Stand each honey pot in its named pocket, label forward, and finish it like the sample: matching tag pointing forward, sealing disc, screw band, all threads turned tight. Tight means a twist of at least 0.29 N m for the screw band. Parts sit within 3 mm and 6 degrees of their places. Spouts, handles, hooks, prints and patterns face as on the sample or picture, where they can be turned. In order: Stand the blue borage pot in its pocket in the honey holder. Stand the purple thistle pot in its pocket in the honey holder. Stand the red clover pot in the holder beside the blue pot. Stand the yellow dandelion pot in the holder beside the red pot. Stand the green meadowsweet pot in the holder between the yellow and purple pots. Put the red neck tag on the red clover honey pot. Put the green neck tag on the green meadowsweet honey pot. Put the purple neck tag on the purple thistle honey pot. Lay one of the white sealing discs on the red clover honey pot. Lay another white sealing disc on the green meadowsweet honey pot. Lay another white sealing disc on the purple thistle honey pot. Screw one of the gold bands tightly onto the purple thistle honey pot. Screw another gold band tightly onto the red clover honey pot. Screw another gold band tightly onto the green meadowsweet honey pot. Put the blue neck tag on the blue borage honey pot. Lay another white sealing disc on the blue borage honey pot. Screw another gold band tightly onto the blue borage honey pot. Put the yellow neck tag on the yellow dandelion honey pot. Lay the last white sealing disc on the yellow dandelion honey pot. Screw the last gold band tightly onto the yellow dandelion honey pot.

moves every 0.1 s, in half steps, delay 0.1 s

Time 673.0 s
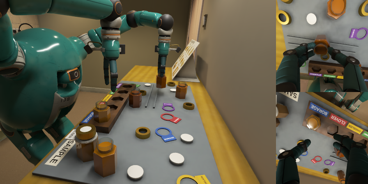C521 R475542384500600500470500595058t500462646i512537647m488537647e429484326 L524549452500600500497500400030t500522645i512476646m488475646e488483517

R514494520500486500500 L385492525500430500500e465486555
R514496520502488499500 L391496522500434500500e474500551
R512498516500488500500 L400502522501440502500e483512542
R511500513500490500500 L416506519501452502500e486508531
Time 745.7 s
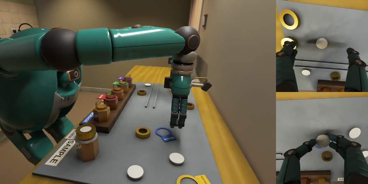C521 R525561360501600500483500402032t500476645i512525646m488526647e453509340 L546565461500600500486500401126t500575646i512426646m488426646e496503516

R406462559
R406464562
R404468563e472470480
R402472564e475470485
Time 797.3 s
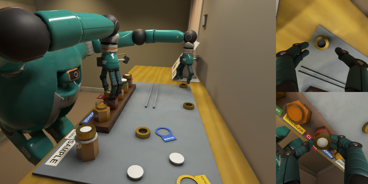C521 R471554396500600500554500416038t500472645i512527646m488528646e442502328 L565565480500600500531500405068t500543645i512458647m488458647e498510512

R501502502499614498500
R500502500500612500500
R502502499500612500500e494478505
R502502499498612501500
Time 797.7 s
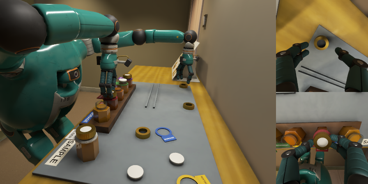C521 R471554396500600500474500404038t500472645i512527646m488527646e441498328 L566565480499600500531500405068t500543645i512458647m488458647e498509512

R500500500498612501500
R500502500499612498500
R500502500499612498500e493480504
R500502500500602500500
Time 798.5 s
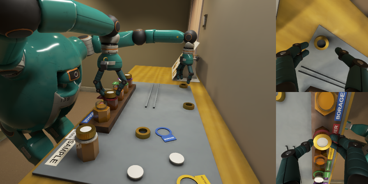C521 R471555396500600500401500511038t500472645i512527646m488527646e438491330 L566565480499600500531500405068t500543645i512458647m488458647e498510512

R500500500500534500500
R500500500500532500500
R500502500500532500500
R500502500500532500500e495486504
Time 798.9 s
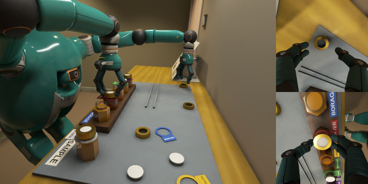C521 R471555396500600500406500535038t500472645i512527646m488527646e438490329 L565565480499600500531500405068t500543645i512458647m488458647e498510512

R500500500498532501500
R500500500498532501500
R500502500500532500500
R500502500500532500500
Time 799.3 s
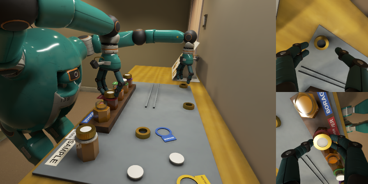C521 R471555396500600500418500557038t500472645i512527646m488527646e437488330 L565565480499600500531500405068t500543645i512458647m488458647e498510512

R500500500500532500500
R500500500500532500500
R500502500500532500500
R500502500500532500500
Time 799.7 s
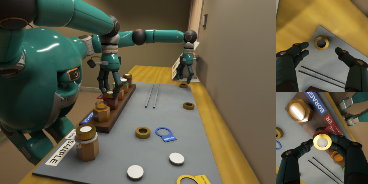C521 R471555395500600500434500575038t500472645i512527646m488527646e437487330 L565565480499600500531500405068t500543645i512458647m488458647e498510512

R500500500500534500500
R500500500499534498500
R500502500497532499500
R500502500498532501500
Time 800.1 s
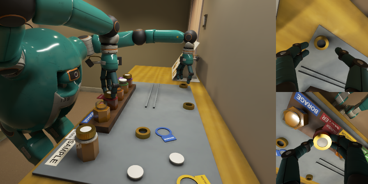C521 R471555395500600500454500589038t500472645i512527646m488527646e436486331 L565565480499600500531500405068t500543645i512458647m488458647e498510512

R500500500500532500500
R500500500500532500500
R500502500500534500500
R500500500500494500500
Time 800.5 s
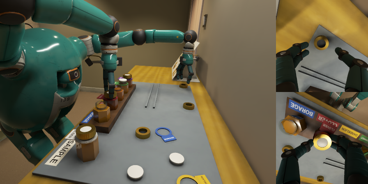C521 R471555395500600500476500597038t500472645i512527646m488528646e436485331 L565565480500600500531500405068t500543645i512458647m488458647e498510512

hold
hold
hold
hold
Rt500522493i500483495m500482495 L503514501t500495500i500505500m500505500
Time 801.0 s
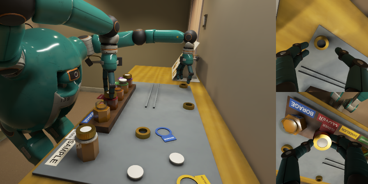C521 R471555395500600500470500595038t500472645i512527646m488528646e436485331 L565565480500600500531500405068t500543645i512458647m488458647e498510512

R500498500t500506499i500495499m500495499 L506526504
Rt500499500i500501500m500501500 L506534504t500495500i500505500m500505500
Rt500498500i500502500m500502500 L503532501t500495500i500505500m500505500
R500498500t500497500i500503500m500503500 L502526499t500495500i500505500m500505500
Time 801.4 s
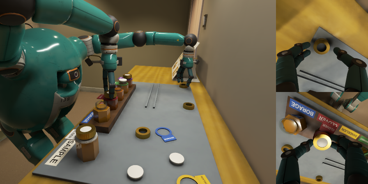C521 R471555395500600500470500595042t500470645i512528647m488529646e436485331 L567571480499600500531500405059t500538645i512463647m488462647e499512511

R500496500t500496500i500505500m500504500 L500516500t500495500i500505500m500505500
R500488500t500494500i500506500m500506500 Lt500495500i500505500m500505500
R500480500500498500500t500496500m500504500 Lt500495500i500505500m500505500
R504474498500494500500t500498500 L500500500t500495500i500505500m500505500
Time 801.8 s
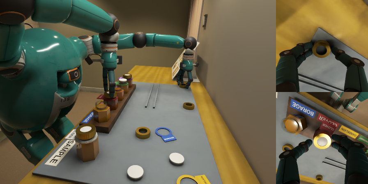C521 R471553395500600500470500595052t500465645i512533647m488534646e436485331 L566574480499600500531500405048t500533645i512468647m488468647e499514512

R508470494500490500500 Lt500495500i500505500m500505500
R523472482500482500500 Lt500501500i500502500m500501500
R533478473500474500500 Lt500489497i500508498m500509498
R545486465500466500500 Lt500477492i500517495m500517495
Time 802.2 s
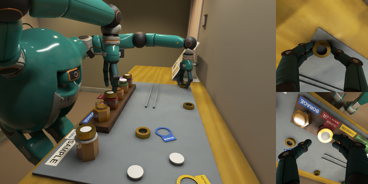C521 R474547393500600500460500592054t500464645i512535647m488535646e435484330 L566574480500600500531500405044t500531646i512471647m488470647e499514512

R552492461500460500500 L500498500500498500500t500468487i500524492m500524492
R555498458500458500500e505514496 L497482499500496500500
R555502458502456499500e505512497 L491464495500492500500t500470488i500524492m500525492
R555506458502452499500e511518499 L467452483500476500500
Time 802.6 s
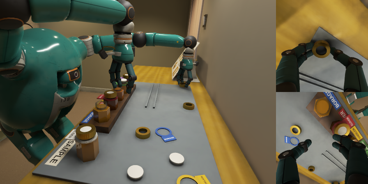C521 R485545384500600500435500576054t500464645i512535647m488535646e435487329 L566571480500600500533500406039t500528644i512472646m488471646e499513512

R555508458500452500500 L439450472502458499500
R554512460500450500500 L414452462502444499500
R554512460500450500500 L400454455500432500500
R556514459499450498500 L393460450500424500500
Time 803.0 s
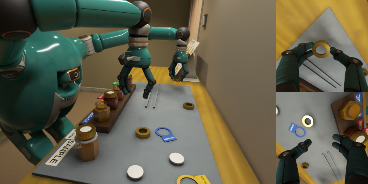C521 R497547375499600501412499548054t500464645i512535647m488535646e438491329 L551561473500600500562500422039t500528644i512472646m488471646e495506520

R553518458499450498500 L392464448500422500500e479464526
R551522459500452500500 L390466447501420502500e483466515
R552522461500454500500 L390470447501416502500e487466504
R551526464500454500500 L390474447500416500500
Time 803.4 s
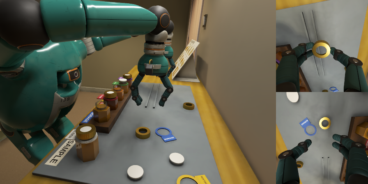C521 R509551366499600500401499514054t500464645i512535647m488535646e443497331 L527553463501600500595500469039t500528644i512472646m488471646e490498527

R546528466499458498500 L390474447500416500500
R539530470499464498500 L389476445498418501500
R532528475501470497500 L389480445498422501500
R526530481500474500500 L392486448499428503500e496460464
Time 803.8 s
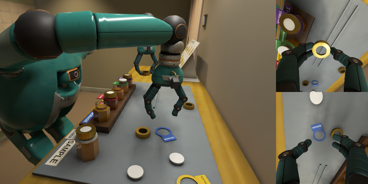C521 R518557358499600500401499485054t500464645i512535647m488535646e448502335 L503548452501600500596499529039t500528644i512472646m488471646e488491526

R520530486500478500500 L399490449499436503500e498462459
R513528489499482498500 L414498457500448500500
R506524495499486498500 L432508466500460500500
R504520498500492500500 L456516479498472501500
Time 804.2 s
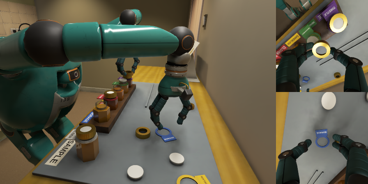C521 R522563355499600499405499470054t500464645i512535647m488535646e450506336 L483547442501600500574499567039t500528644i512472646m488471646e488484517

R502516499 L478520491499484503500
R500508500 L492514497499492503500
L499506498
hold
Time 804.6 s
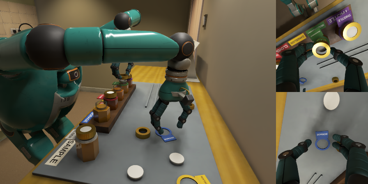C521 R522566355499600500405499467054t500464645i512535647m488535646e451508336 L478550440500600500566500575039t500528644i512472646m488471646e489483514

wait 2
Rt500494503i500506502m500506502
Rt500485504i500518503m500519503
Rt500469502i500526502m500526502
Rt500471499i500532498m500532498
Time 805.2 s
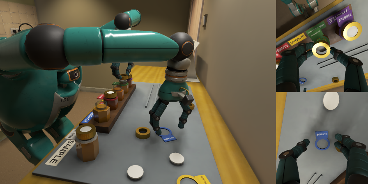C521 R522566355499600500405499467074t500454648i512545649m488546649e451508336 L478550440499600500566501575039t500528644i512472646m488471646e489483514

Rt500476496i500524497m500524497
hold
hold
hold
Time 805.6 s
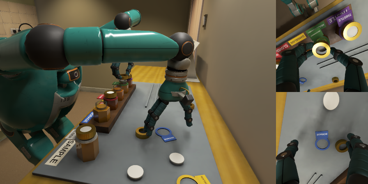C521 R522566355499600500405499467126t500427646i512573647m488573647e451508336 L478550440499600500566501575039t500528644i512472646m488471646e489483514

hold
Rt500505501i500496500m500496500
Rt500513500i500488500m500488500 L498504501
L497508504501500497500
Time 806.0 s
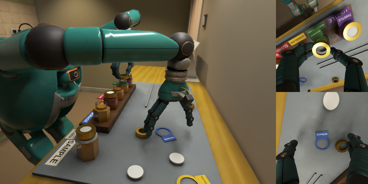C521 R522566355499600500405499467126t500428646i512571647m488572647e451508336 L478550440499600500566501575039t500528644i512472646m488471646e489483514

Rt500510499i500490499m500489499 L497510504
Rt500507500i500490500m500489500 L498510501
Rt500505500i500489500m500489500 L500512500
Rt500505500i500488500m500488500 L500512500
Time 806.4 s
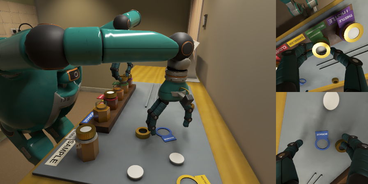C521 R522566355499600500405499467098t500441646i512557647m488557647e451508336 L478552441501600500566499575039t500528644i512472646m488471646e489484514

Rt500505500i500489500m500488499 L500512500
Rt500507500i500489495m500488494 L500510500
Rt500508500i500488490m500488489
Rt500509499i500487484m500487485 L500500500
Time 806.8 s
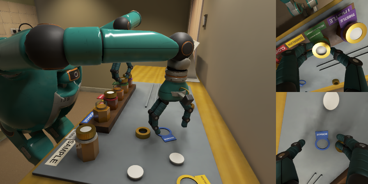C521 R522566355499600500405499467077t500448646i512542645m488541644e451508336 L478554440500600500566500575039t500528644i512472646m488471646e490485513

Rt500509496i500491488m500496493
Rt500509492i500497493m500497494
Rt500509489i500499498m500499497
Rt500510489i500501500m500501500
